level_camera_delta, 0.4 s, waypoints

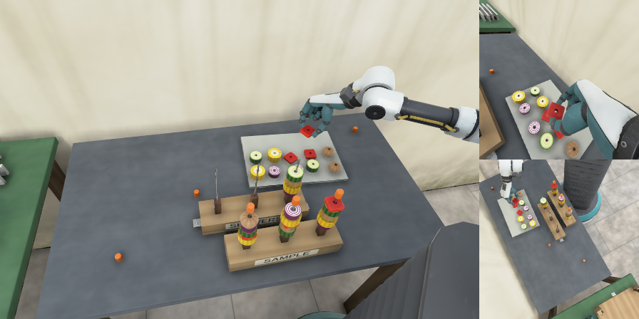R 226 625 658, -26 94 -22, -65 0 76, 19, tips 15 23 124, 15 69 125, 7 44 66, -10 42 59, -22 40 54. Base. Camera 791, 3 76 65, 100 -4 0

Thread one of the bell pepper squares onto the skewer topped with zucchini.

R481455445500462500485t500507499i501493499m500501499r500500499l501501499
